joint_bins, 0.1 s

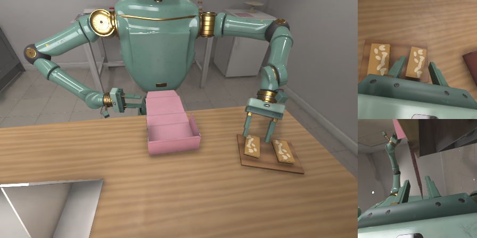R joints 38 73 -81 124 3 38 -77, 319 -124 -2, 21 98 -1, 0 -1 -100, 40. L joints 112 54 -112 92 -102 43 -1, 657 268 61, 54 -32 -78, -51 -86 1, 62. Torso joints 233. Base. Camera 996 -90 491, -72 17 -67, 19 98 5

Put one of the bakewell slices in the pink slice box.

128 128 128 128 128 127 128 92 124 126 128 125 128 125 129 143 128 128 128 128
